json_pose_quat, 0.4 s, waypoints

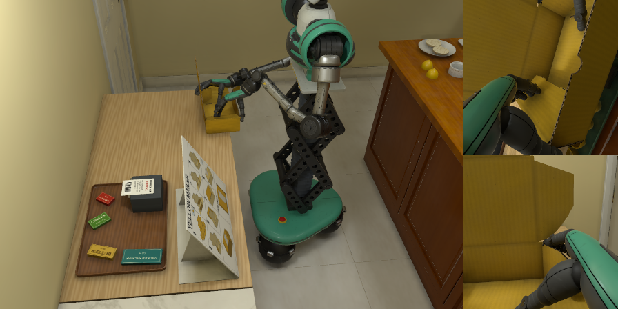R 452 -87 920, 55 60 -59, 83 -30 47, 96, tips 20 -13 123, 21 97 126, 4 106 126, -13 107 122, -28 105 102. L 362 105 949, 19 40 -90, -91 42 -1, 96, tips 15 9 123, 21 -101 125, 4 -106 125, -13 -107 122, -28 -103 103. Base. Camera 501 1681 2126, -7 -75 -66, -100 9 0
{"right": {"position": [0.452, -0.087, 0.920], "rotation": [0.049, -0.668, -0.589, -0.452], "gripper": 0.096, "thumb": [0.020, -0.013, 0.123], "index": [0.021, 0.097, 0.126], "middle": [0.004, 0.106, 0.126], "ring": [-0.013, 0.107, 0.122], "little": [-0.028, 0.105, 0.102]}, "left": {"position": [0.362, 0.105, 0.949], "rotation": [0.192, -0.525, 0.820, 0.119], "gripper": 0.096, "thumb": [0.015, 0.009, 0.123], "index": [0.021, -0.101, 0.125], "middle": [0.004, -0.106, 0.125], "ring": [-0.013, -0.107, 0.122], "little": [-0.028, -0.103, 0.103]}, "base": [0.000, 0.000, 0.000]}

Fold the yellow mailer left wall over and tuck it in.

{"right": {"position": [0.452, -0.084, 0.906], "rotation": [0.031, -0.665, -0.596, -0.448], "thumb": [0.001, -0.020, 0.118], "index": [0.022, 0.092, 0.128], "middle": [0.004, 0.105, 0.126], "little": [-0.028, 0.104, 0.102]}, "left": {"position": [0.368, 0.122, 0.943], "rotation": [0.221, -0.399, 0.883, 0.108], "gripper": 0.094, "thumb": [0.015, 0.010, 0.124], "index": [0.021, -0.093, 0.127], "middle": [0.004, -0.105, 0.125], "ring": [-0.013, -0.105, 0.122]}, "base": [0.000, 0.000, -0.001]}
